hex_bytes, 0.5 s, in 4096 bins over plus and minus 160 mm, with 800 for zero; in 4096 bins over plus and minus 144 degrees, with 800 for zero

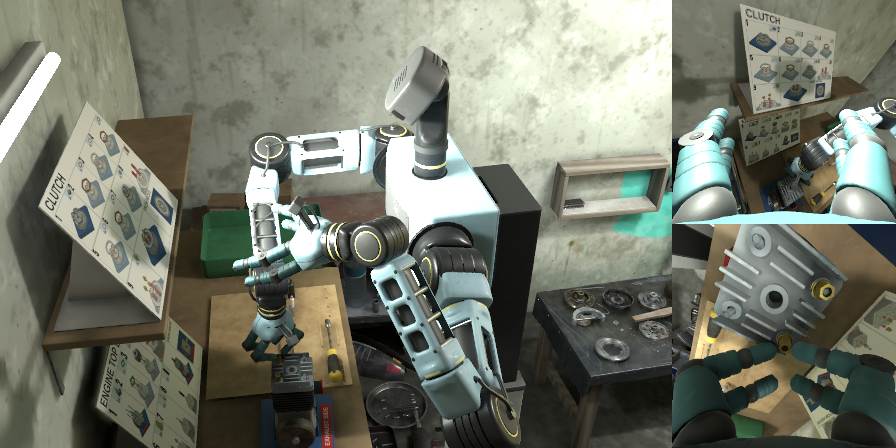R -171 1099 1150, -5 100 8, -81 0 -59, 12, tips 19 -14 109, 19 14 109, -19 14 109, -19 -14 109. L -136 665 954, -82 32 47, 41 -23 88, 112, tips 19 66 131, 19 -66 131, -19 -66 131, -19 66 131. Base. Camera 1305, -2 55 83, 100 3 0

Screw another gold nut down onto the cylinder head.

8848E57F67AC80148DE41800800800800800800800800800800800800800800800800800800000800800800800800800800800800800800800800800800
